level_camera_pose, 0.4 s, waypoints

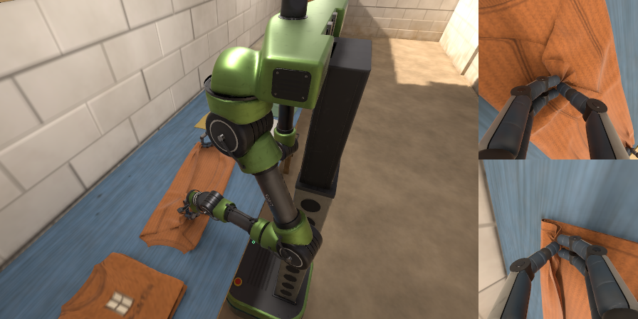R -228 889 1142, -60 79 15, 79 61 -3, 0, tips 0 -6 146, 12 7 147, -12 6 147. L -242 881 642, -41 90 16, -56 -39 73, 0, tips 0 6 146, 12 -6 147, -12 -5 148. Base. Camera 1725, -1 67 75, 100 2 0
R443722535440579515579561497000t500500500i500500500m500500500 L440720410459590516444461573000t500500500i500500500m500500500 B500500500

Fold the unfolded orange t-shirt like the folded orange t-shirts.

R446722536t500514493i500489495m500491496 L441720409459590516444461573001t500487493i500511495m500512494
